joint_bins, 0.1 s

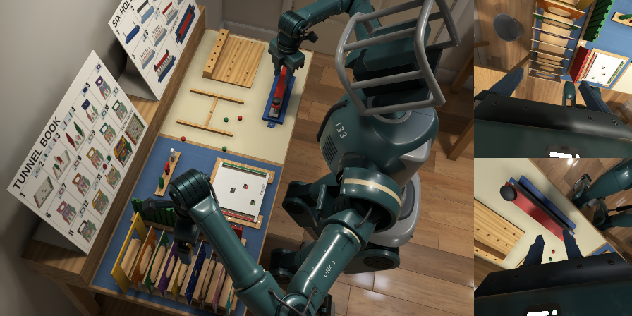R joints 64 75 -55 137 -87 101 7, 305 -274 941, 0 2 -100, -81 59 1, 38. L joints 110 72 -82 105 -75 115 -143, 384 372 1084, -1 0 -100, 0 -100 0, 110. Torso joints 346. Base. Camera 223 770 2067, 11 -53 -84, -97 -26 4

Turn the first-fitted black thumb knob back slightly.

128 132 130 126 130 129 156 87 128 128 128 128 128 128 128 255 128 128 128 128
